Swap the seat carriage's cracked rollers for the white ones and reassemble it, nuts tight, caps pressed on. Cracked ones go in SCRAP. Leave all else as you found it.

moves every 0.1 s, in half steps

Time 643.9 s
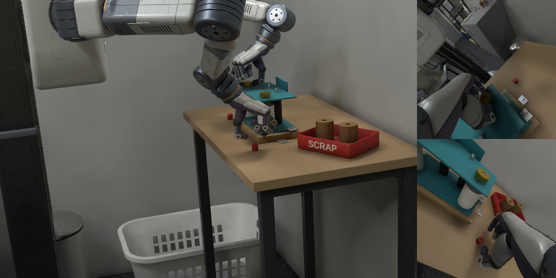C516 R522623681500600500597500523022t516521606i517573608m507543574r490540566l478539559e505532604 L522602745500600498600500497012t518473606i518435607m506455563r490458556l478458551e478536778

L498500501504538499500
L500500502502516499500
hold
hold
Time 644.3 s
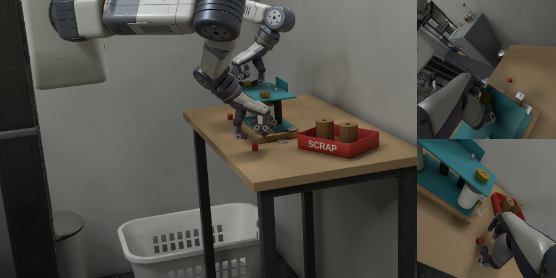C516 R522623681500600500597500523022t516521606i517573608m507543574r490540566l478539559e505532604 L521602745499600499598500480012t518473606i518435608m506455563r490458556l478458551e479535776

L500500500502490499500t500492497i502508497
L500500500502476499500t500497499i501504499e499496504
L500500500500440500500t500501500i500499500
L502500500500404500500t500503500i499498500
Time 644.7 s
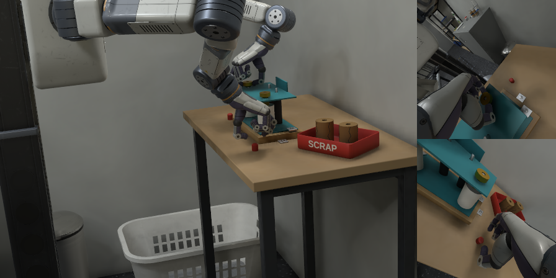C516 R522623681500600500597500523022t516521606i517573608m507543574r490540566l478539559e505532604 L522602745500600500600500496014t518473607i518434608m506455563r490458556l478458551e478535777

L501502502500380500500t500505500i499496499e470514567
L503500505500374500500
L503500505500374498500
L501498502500374498500t500500499i500499500m500501502r500501502l500501501e431498603
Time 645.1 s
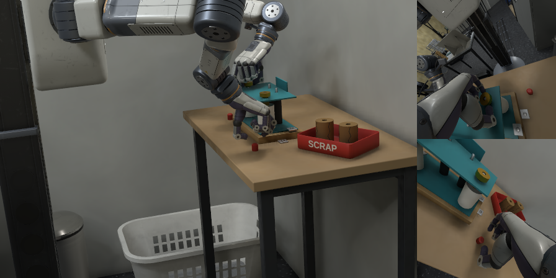C516 R522623681500600500597500523022t516521606i517573608m507543574r490540566l478539559e505532604 L522602745500600500574500568020t518478607i517430607m506455563r490458556l478458551e471538791

L500500502498374500500m500502506r500501504l500502504
L501498502498372500500t499499500m500502507l500501503e421484595
L501500502499374498500m500501507r500501506l501501505
L501498502500378498500m500500505e431458568
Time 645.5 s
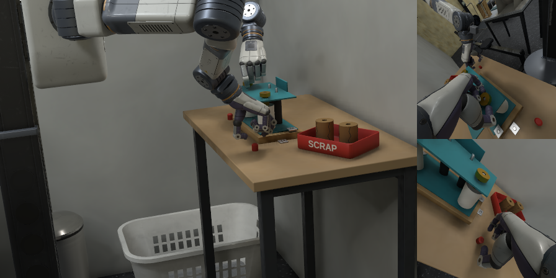C516 R522623681500600500597500523022t516521606i517573608m507543574r490540566l478539559e505532604 L522603746500600501501499600019t517477607i517430607m506457570r490459561l478460555e457536808

Re500502500 L500498502499396498500m500499504r500501505l500500503e448444546
L500498500499416498500r500500502l500500502
L500498500499428498500r500500502e487428505
L500500500500434500500
